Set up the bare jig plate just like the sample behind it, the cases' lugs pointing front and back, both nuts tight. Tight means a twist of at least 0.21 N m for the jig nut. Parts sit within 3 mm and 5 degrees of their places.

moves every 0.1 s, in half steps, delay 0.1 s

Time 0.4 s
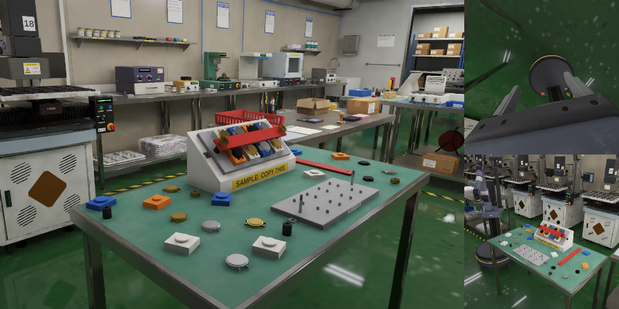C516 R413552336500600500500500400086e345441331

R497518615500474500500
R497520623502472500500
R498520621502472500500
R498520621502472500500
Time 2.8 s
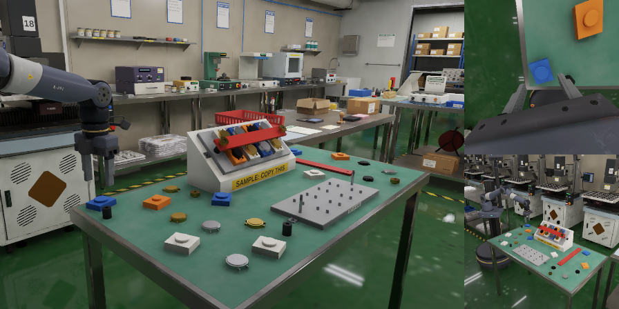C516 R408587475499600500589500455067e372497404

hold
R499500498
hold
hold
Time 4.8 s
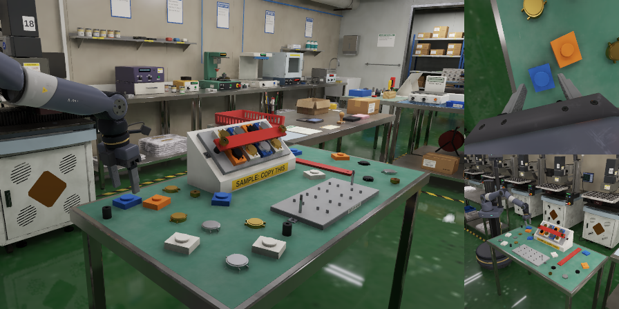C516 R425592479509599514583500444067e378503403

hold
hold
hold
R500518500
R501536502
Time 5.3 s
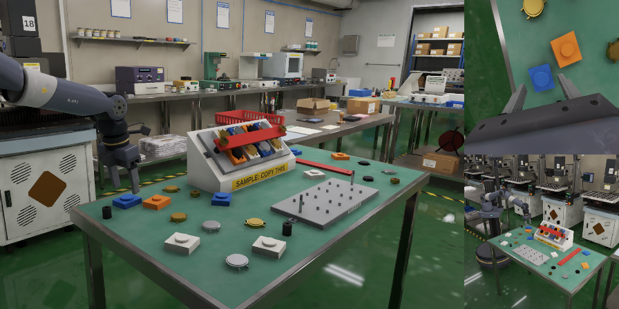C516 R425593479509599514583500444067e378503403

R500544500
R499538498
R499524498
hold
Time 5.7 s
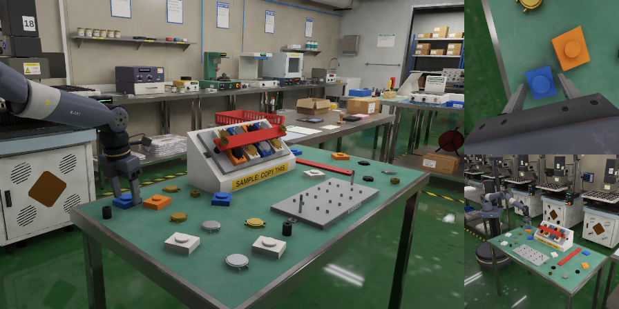C516 R425601479509599514583500444067e379508405

hold
R499498498500500498472
hold
hold
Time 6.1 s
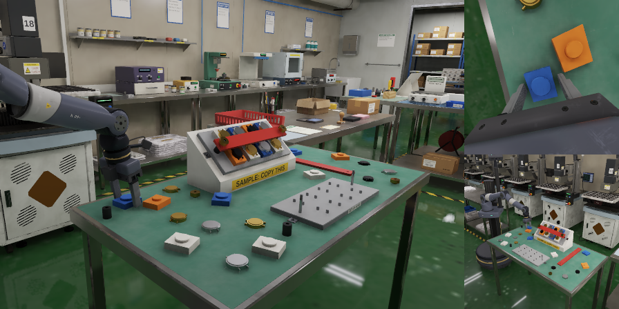C516 R425602479510598514583500444058e379508405

hold
hold
hold
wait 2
R498476491500504500500
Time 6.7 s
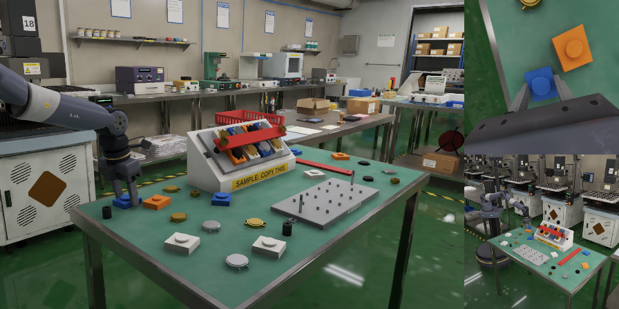C516 R425602479510598514583500444050e379508405

R498454481500506502500
R497434454500512502500
R494432422498518501500
R492430404498520501500
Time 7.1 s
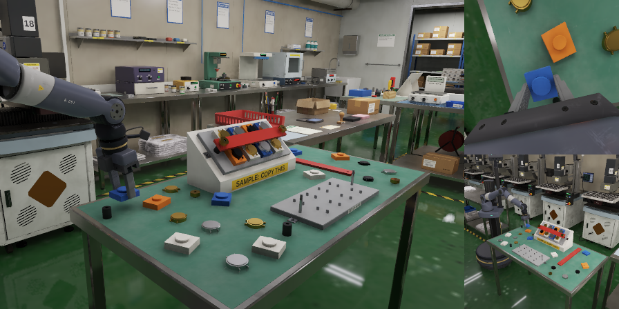C516 R425592472510599513579500439050e378499401

R491438393495520503500
R490444387495522503500
R490450387497522503500
R492452385497522503500
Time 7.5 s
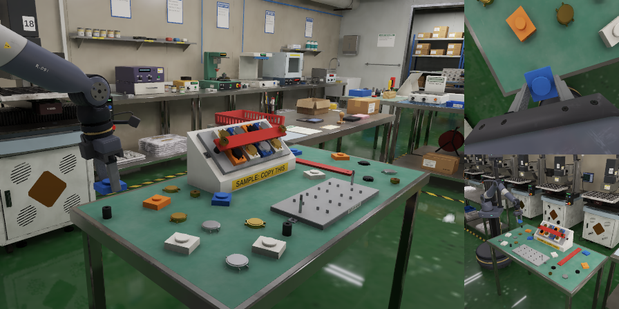C516 R424579450511599510568500427050e375476388

R491454381497522503500
R491456383497522503500
R489456382497522503500
R491458383497522503500
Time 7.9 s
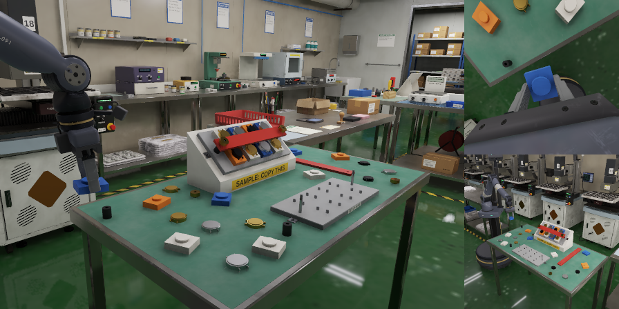C516 R422570425510599507556500417050e371461373

R491460381497522503500
R491462381497522505500
R491460381497522505500
R491462383497522503500
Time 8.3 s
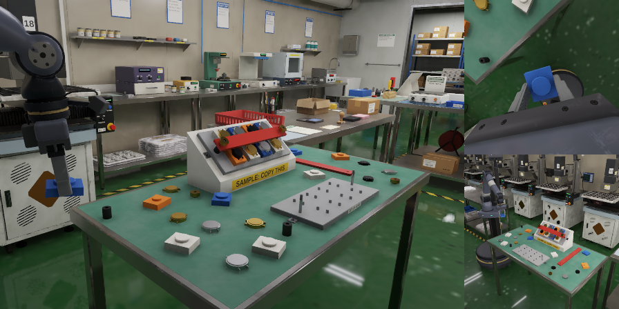C516 R421561400507600504541501409050e364451357

R490462380497522503500
R491462381497522503500
R491464383497522503500
R491464381499522504500
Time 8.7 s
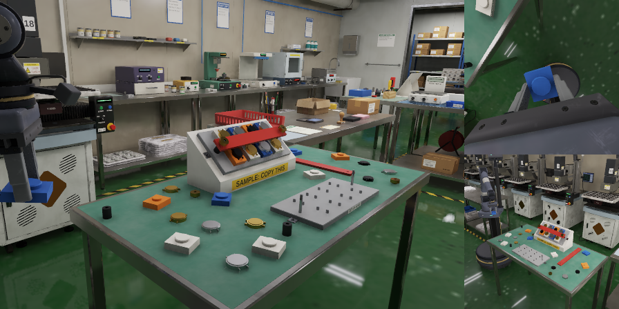C516 R419552371505600502524500403050e353444340

R491464381499522504500
R491464381497522503500
R491464381497522503500
R493466383499522504500
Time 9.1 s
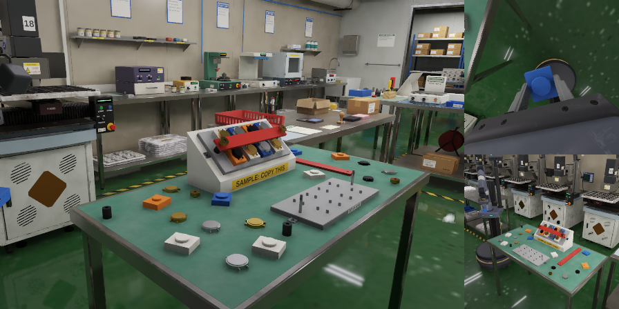C516 R417545346503600501508501400050e344441332

R495470392499520504500
R495478417497516503500
R497486444498510501500
R501492471
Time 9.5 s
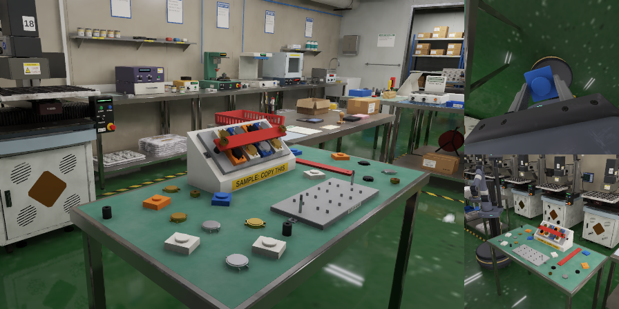C516 R416540329501600500496500400050e341441330

hold
hold
hold
hold
hold
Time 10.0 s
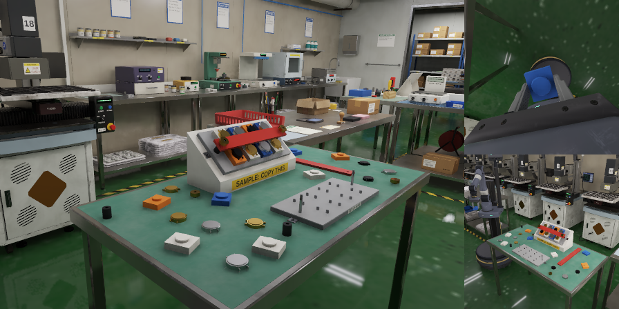C516 R416540326501600500496500400050e341441330

R500500500
hold
R500500500
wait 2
B501499501
B503497504
B505493508
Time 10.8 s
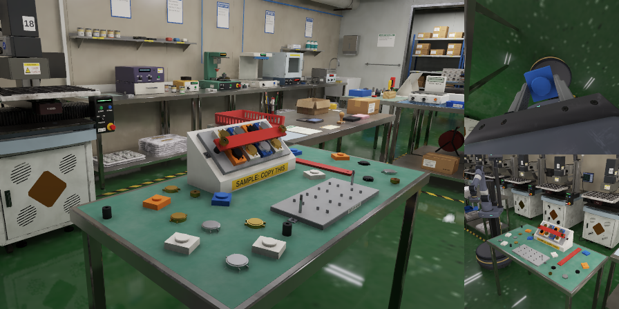C516 R417540327501600500496500400050e341441330

B508488513
B512484517
B515481521
B518478525
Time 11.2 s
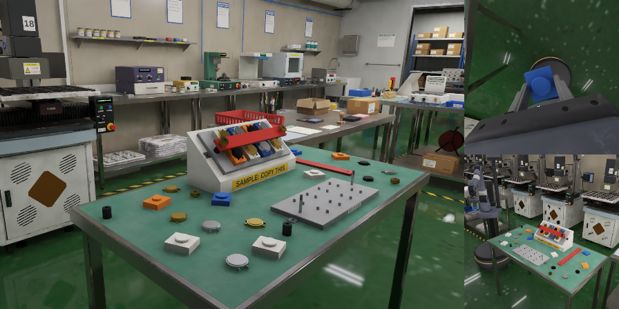C516 R422540325501600500501500400050e346441324

B521475529
B524470534
B526468537
B529464541
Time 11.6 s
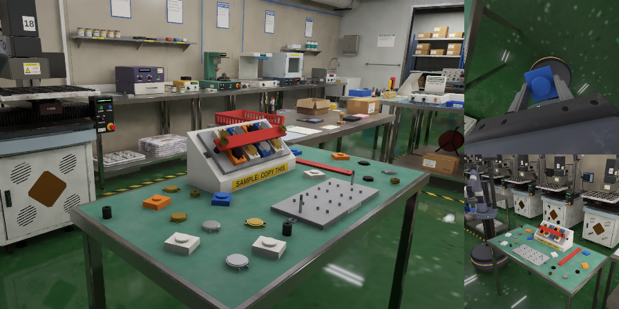C516 R431540323501600500511500401050e356441314

B532461544
B534458548
B537456551
B539454553
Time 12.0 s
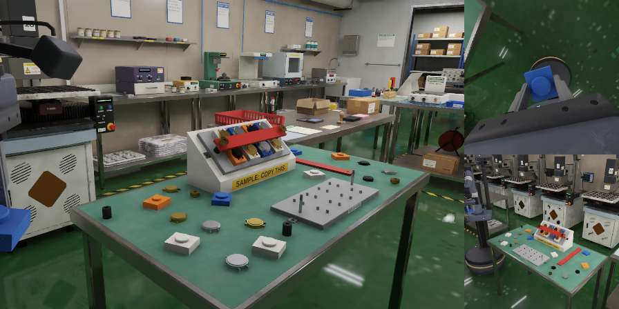C516 R446540321501600500525500403050e373441302

B540453555
B542450558
B544448561
B545447562
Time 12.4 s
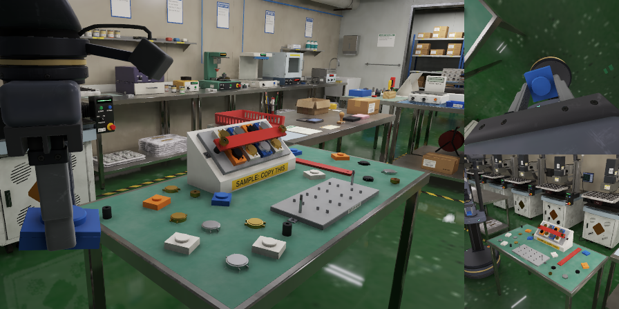C516 R463540322501600500541500409050e395441291

B546446563
B548444566
B548444566
B548444565
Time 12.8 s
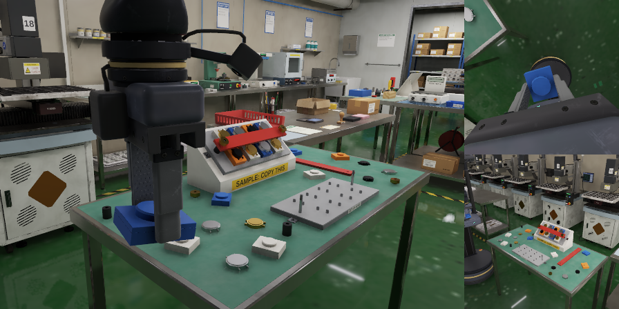C516 R480540326501600501556500417050e414441284

B550442567
B549442567
B549442568
B548444566
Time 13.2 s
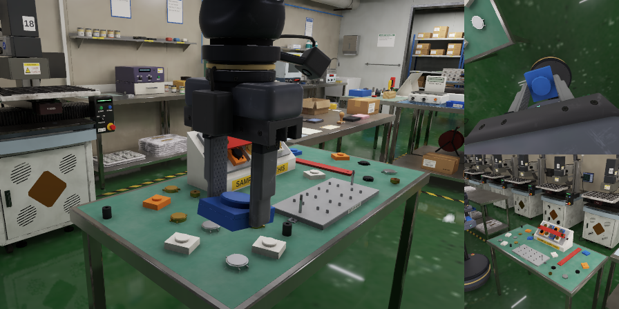C516 R501540335501600501574500432050e450441280

B548445565
B548444565
B547445564
B545447562
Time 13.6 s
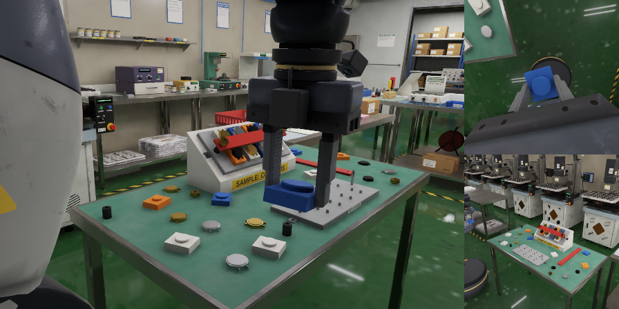C516 R515540346501600501584500446050e471441282

B543450559
B542450558
B539453554
B537455552
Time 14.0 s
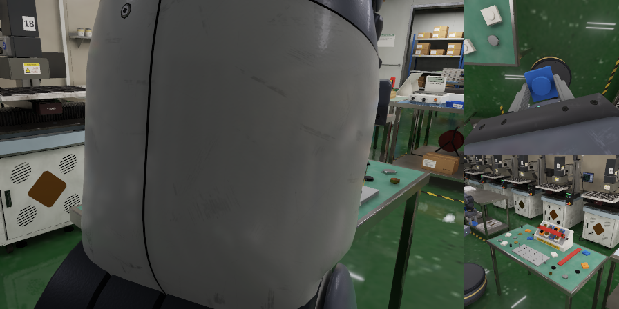C516 R528540359500600501592500462050e496441288

B536457549
B534459547
B530463542
B528466540
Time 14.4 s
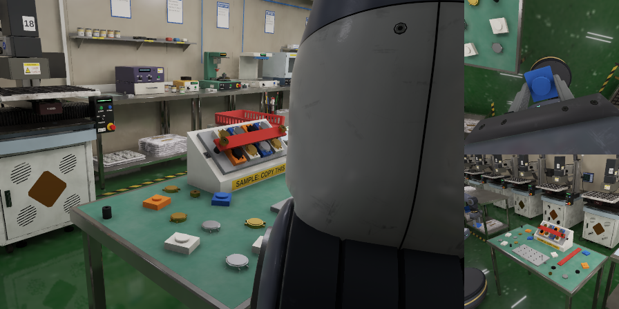C516 R537540371500600501597500475050e516441297

B525469536
B522472532
B520475528
B517479523
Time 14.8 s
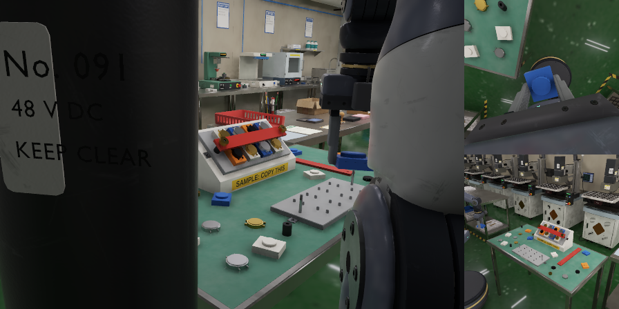C516 R542540381500600501599500487050e532441306

B514483519
B510487515
B508490512
B505494507
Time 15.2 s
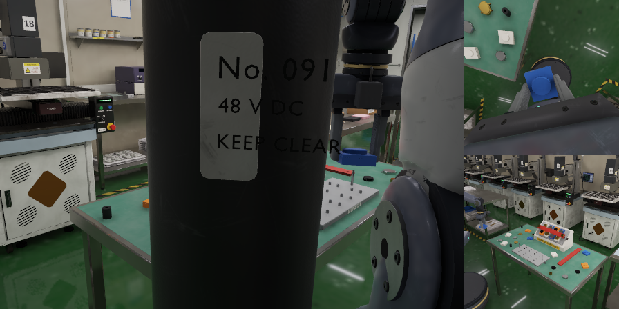C516 R544540386500600501600500492050e537441311

hold
hold
hold
hold
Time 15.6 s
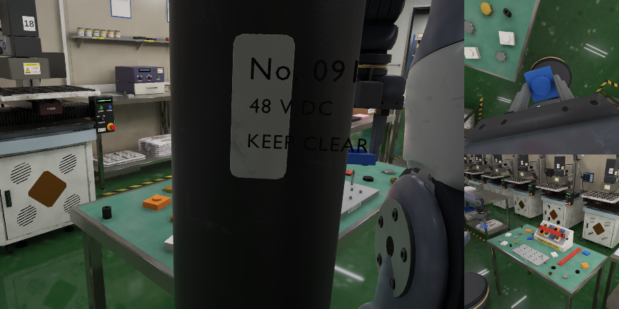C516 R544540386500600501600500492050e538441311

hold
B501499501
B504495505
B508489510
B513484515
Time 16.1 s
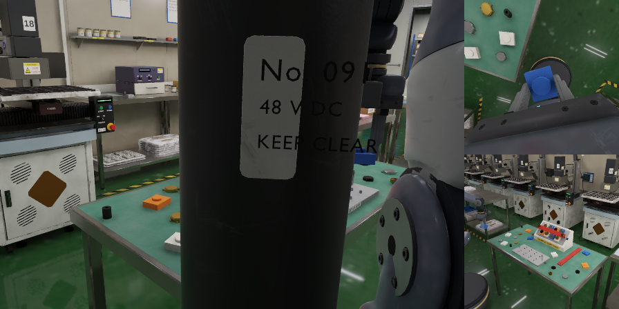C516 R544540387500600501600500493050e538441312

B517479520
B521474525
B524469529
B528466532
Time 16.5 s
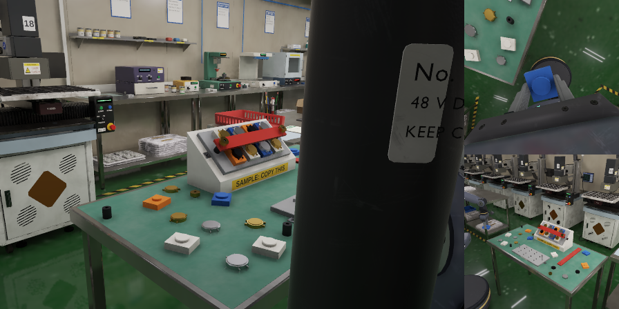C516 R549540396500600501600500501050e549441321

B532462536
B535458541
B537455543
B541452547
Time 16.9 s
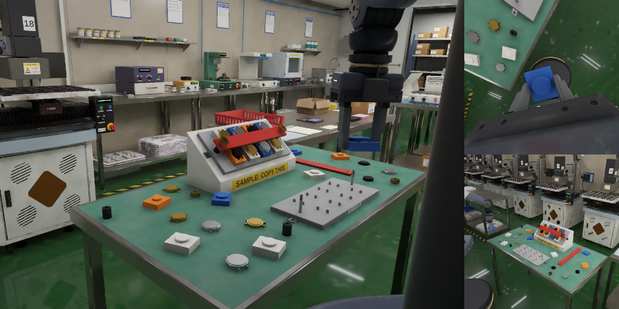C516 R553540409500600501599500511050e560441331

B543449549
B545447551
B546445553
B546446553
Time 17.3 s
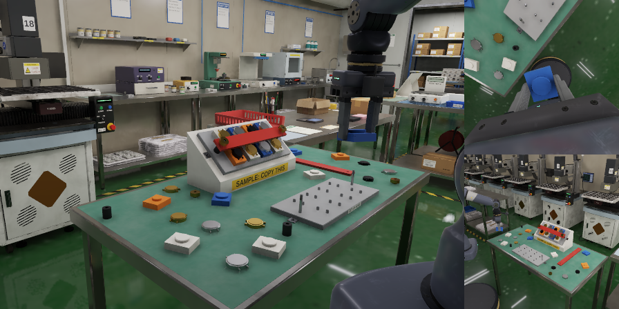C516 R558540428500600501597500526050e576441352

B548445554
B548444554
B547444554
B546445553
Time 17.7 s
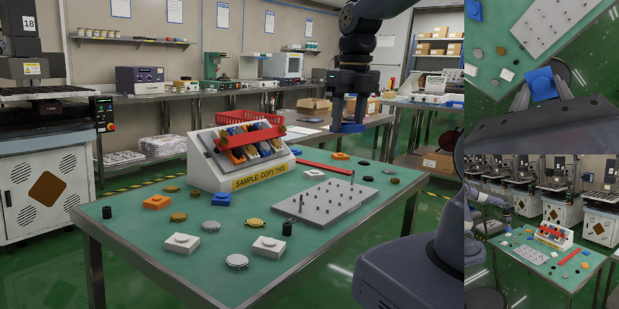C516 R560540449500600501591500541050e589441377

B545447552
B544449550
B543450549
B539454545
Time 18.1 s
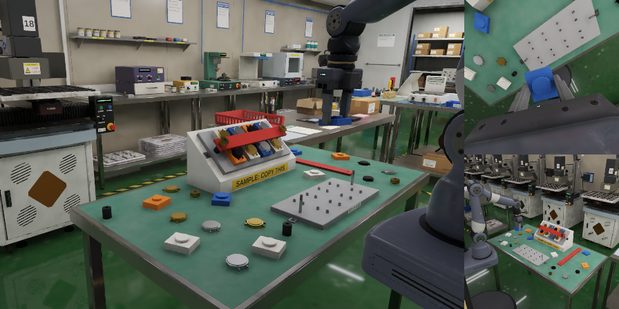C516 R558540469499600501584500555050e599441402

B536456543
B534459539
B531463535
B527468531
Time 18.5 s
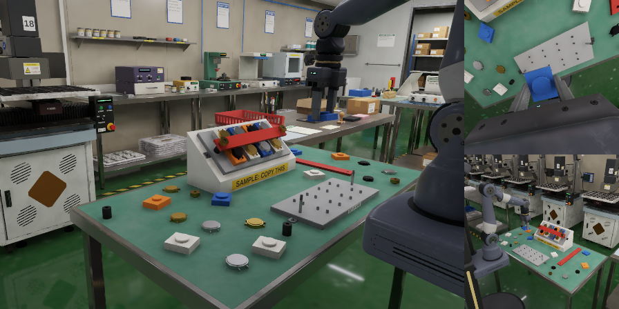C516 R555540485499600501576500565050e603441425

B523471528
B519475523
B515481517
B511486513
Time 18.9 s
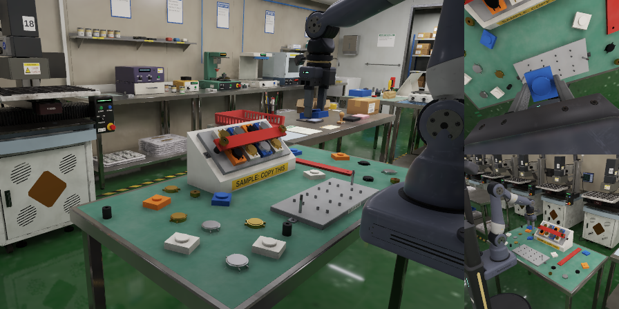C516 R551540495499600501571500571050e605441442

B507492508
hold
hold
hold
